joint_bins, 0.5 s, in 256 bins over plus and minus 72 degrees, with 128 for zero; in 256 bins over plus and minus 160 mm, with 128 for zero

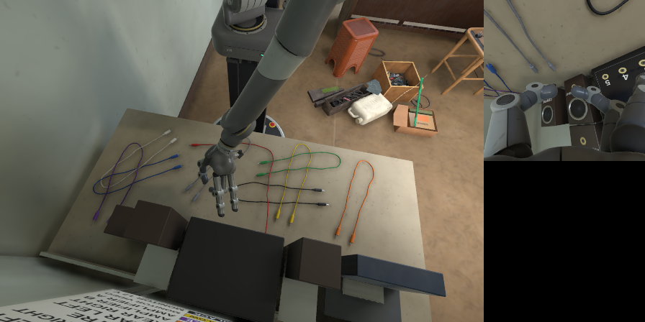R joints -40 56 -32 127 18 -25 -26, 585 -22 98, 52 -30 -80, 65 75 14, 22, tips 0 -24 158, 30 125 157, 0 22 160, -30 124 157. Torso joints 898. Base. Camera 817 158 863, -42 -10 -90, -22 98 0

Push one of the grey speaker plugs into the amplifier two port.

135 137 129 118 130 137 130 37 128 128 128 128 128 128 128 128 128 128 128 128 128 128 128 128
